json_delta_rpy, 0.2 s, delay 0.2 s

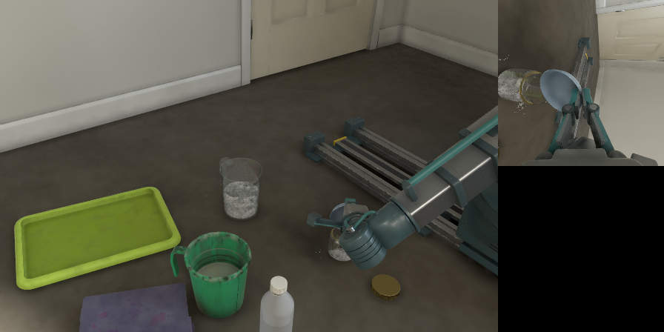R 500 33 168, 3 -95 -32, 2 -32 95, 4. Base. Camera 618 929 869, 12 -82 -56, -99 -15 1

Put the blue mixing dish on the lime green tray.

{"arm": {"position": {"x": 2.5, "y": -3.8, "z": 18.1}, "rotation": {"roll": 4.5, "pitch": -1.6, "yaw": -1.9}, "grip": 0.00}}
